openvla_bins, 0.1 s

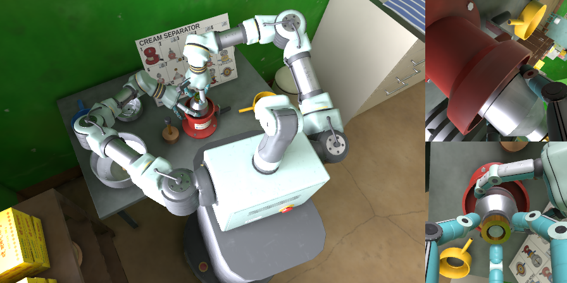R -52 -177 1067, -3 48 88, -29 -85 45, 45, tips 0 -30 147, 27 15 146, -26 15 147. L -66 -140 1140, 85 34 40, 36 -93 3, 116, tips 0 42 155, 97 -56 128, -37 -27 149. Base. Camera 1055, 3 -48 -88

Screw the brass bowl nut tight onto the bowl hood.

128 128 128 129 110 95 81 128 128 128 128 128 128 128 128 128 128 128 128 128 128 128 182 128 128 128 128 128 128 128 128 128 128 128 128
